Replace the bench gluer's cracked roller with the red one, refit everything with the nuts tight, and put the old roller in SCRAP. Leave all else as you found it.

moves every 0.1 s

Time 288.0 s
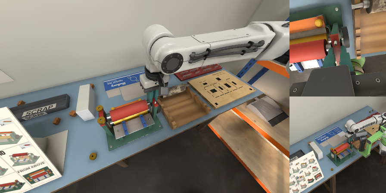C550 R505583317500600500592500538015e591520310 E475550

hold
hold
hold
hold
hold
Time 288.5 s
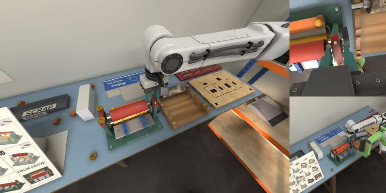C550 R505584317500600500592500538028e591520310 E475550

hold
hold
R500490500
R501480502500500500511
R504471510
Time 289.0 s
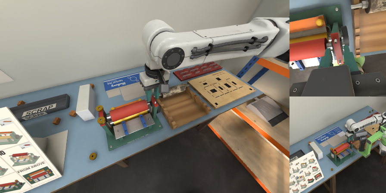C550 R505580318500600500592500538028e591518309 E475550

R508469520
R513479534
R517494546e506499497
R518508552e504506499
